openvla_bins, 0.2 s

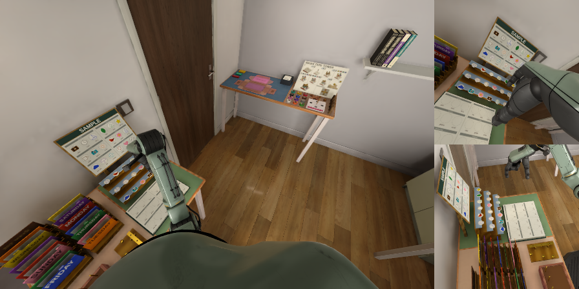R -339 82 699, -8 63 77, -76 -54 36, 60, tips 20 0 151, 20 105 150, 8 53 90, -14 49 80. Base. Camera 892, 0 -66 -75

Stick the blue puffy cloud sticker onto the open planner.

119 123 132 134 104 113 115 128 130 128 128 122 128 128 128 128 128 128 128 128 128 128
